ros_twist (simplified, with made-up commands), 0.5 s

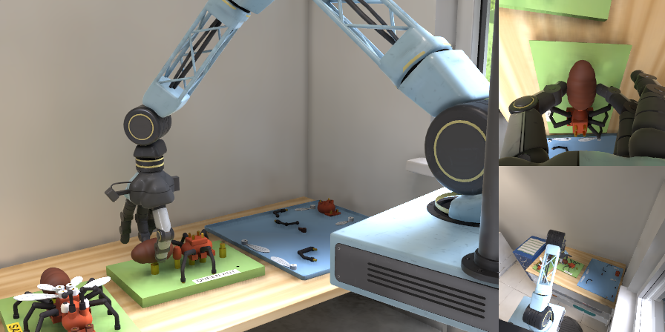R 737 128 867, 4 -1 -100, 97 -23 4, 48, tips 0 -37 175, 30 94 176, 0 34 177, -30 103 173. Camera -353 921 1361, 69 -69 -23, -71 -70 -2

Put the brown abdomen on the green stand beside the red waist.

twist: {linear: {x: -0.001, y: 0.000, z: -0.025}, angular: {x: 0.00, y: 0.00, z: 0.00}}
gripper: {position: 0.033}
thumb: {thumb_x: 0.000, thumb_y: 0.000, thumb_z: 0.000}
index: {index_x: 0.000, index_y: 0.000, index_z: 0.000}
middle: {middle_x: 0.000, middle_y: 0.000, middle_z: 0.000}
ring: {ring_x: 0.000, ring_y: 0.000, ring_z: 0.000}
